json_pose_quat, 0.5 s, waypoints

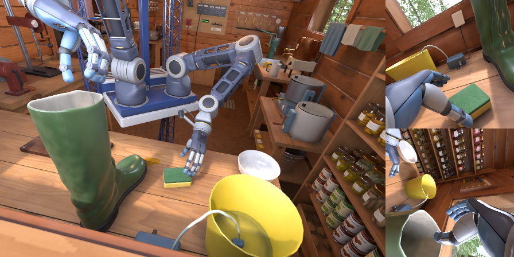R 687 -373 406, 43 -21 -88, 71 68 18, 45, tips 13 11 104, 18 68 105, 3 68 105, -10 69 102. L 677 -126 80, -4 -47 -88, -89 42 -18, 81, tips 13 10 103, 18 -89 104, 3 -90 105, -11 -90 102. Camera 1049 -411 526, -65 53 -55, 57 81 10
{"right": {"position": [0.687, -0.373, 0.406], "rotation": [0.246, 0.399, 0.883, -0.008], "gripper": 0.045, "thumb": [0.013, 0.011, 0.104], "index": [0.018, 0.068, 0.105], "middle": [0.003, 0.068, 0.105], "ring": [-0.010, 0.069, 0.102]}, "left": {"position": [0.677, -0.126, 0.080], "rotation": [0.146, 0.503, -0.829, 0.198], "gripper": 0.081, "thumb": [0.013, 0.010, 0.103], "index": [0.018, -0.089, 0.104], "middle": [0.003, -0.090, 0.105], "ring": [-0.011, -0.090, 0.102]}}

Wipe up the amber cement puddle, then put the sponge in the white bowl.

{"right": {"position": [0.696, -0.373, 0.392], "rotation": [0.249, 0.414, 0.876, -0.015], "thumb": [0.013, 0.010, 0.104]}, "left": {"position": [0.677, -0.133, 0.063], "middle": [0.003, -0.089, 0.105]}}
